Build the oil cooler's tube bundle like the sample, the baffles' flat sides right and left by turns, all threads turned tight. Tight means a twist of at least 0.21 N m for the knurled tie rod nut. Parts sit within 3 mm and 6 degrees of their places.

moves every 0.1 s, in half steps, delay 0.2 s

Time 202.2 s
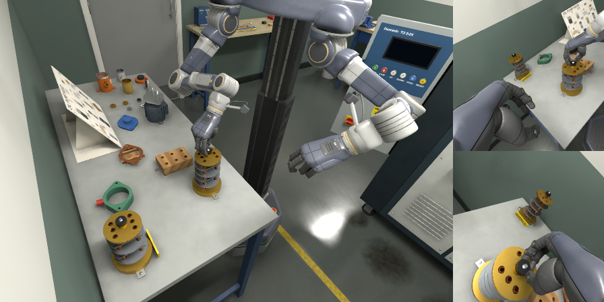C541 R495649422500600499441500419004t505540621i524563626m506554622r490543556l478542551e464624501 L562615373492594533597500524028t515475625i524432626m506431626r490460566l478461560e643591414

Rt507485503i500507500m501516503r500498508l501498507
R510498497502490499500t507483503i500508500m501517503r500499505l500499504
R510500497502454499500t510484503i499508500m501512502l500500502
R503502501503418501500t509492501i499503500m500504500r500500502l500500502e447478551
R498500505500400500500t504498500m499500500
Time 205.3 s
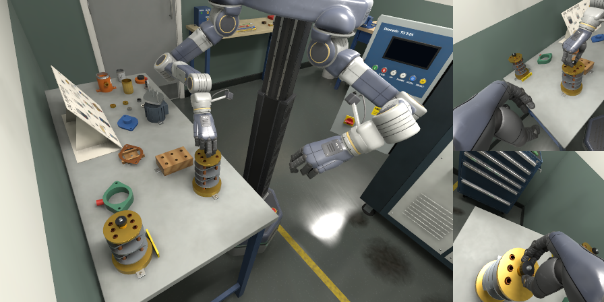C541 R497649422500600500522500402017t508531623i524561625m506564625r490540559l479540553e447613511 L563615373491594533597500525028t515475625i524432626m506431626r490460566l478461560e643591414

R499498503500554500500
R502498504500554500500t517531487r499501499l500501499
R504498503501556502500e533516463
R505498502501554502500t519531487i497485494m500486494r500502499
R505498502500554500500t521530487i497484494
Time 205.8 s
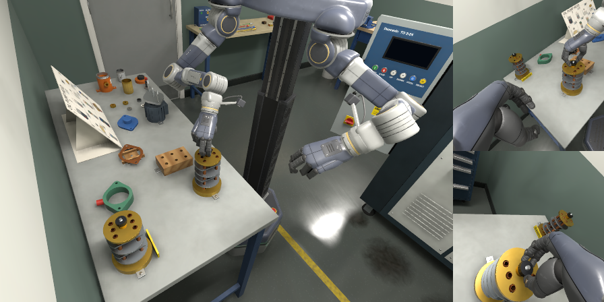C541 R496649421501600500471500404014t505533622i524562625m505561624r490542556l478541551e457621508 L563615373492594533597500524028t515475625i524432626m506431626r490460566l478461560e643591414

R507496501500538500500t523530486i497483493m500488494
R513496500500516500500m501491496
Rt512530488i496482494m501488495
hold
Rt512529488i496482494m499489495
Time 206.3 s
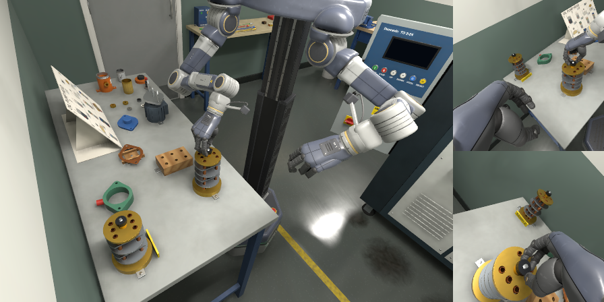C541 R495649422500600500441500420007t507536621i525563625m506555622r490543556l478542551e463624500 L562615373492594533597500524028t515475625i524432626m506431626r490460566l478461560e643591414

R516498496t513520492i497485495m499494497r500499501l500500501
R514498497499500498500t510503499i498496498m500505500r500499502l501499503
R513498498499498498500t507486503i500507499m500515502r500498505l501498507
R513498498500492500500t507483504i500509500m500516503r500498508l500499505
R511498499502462499500t509482503i500509500m500514502l500499503e475490517
R504500500502424499500t512489502i500504501m500505501r500500504l500500502e448476544
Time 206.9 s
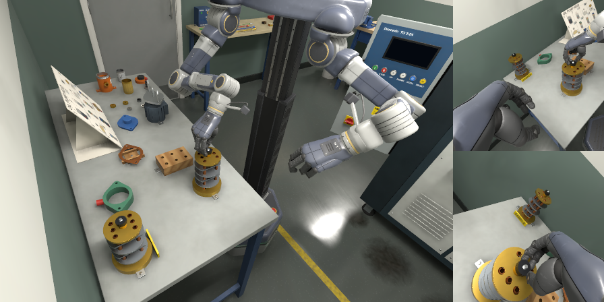C541 R495649422500600499440499420010t504537621i524564625m506560623r490542559l479540554e464624500 L563615373492594533597500525028t515475625i524432626m506431626r490460566l478461560e643591415

R497500504500400500500t505497500
R496498506499394498500t501501500i500499500r500500501l500500502
R498498505499396498500t499503500
R499500503499400498500t499502500
R500498500499422498500e457442490
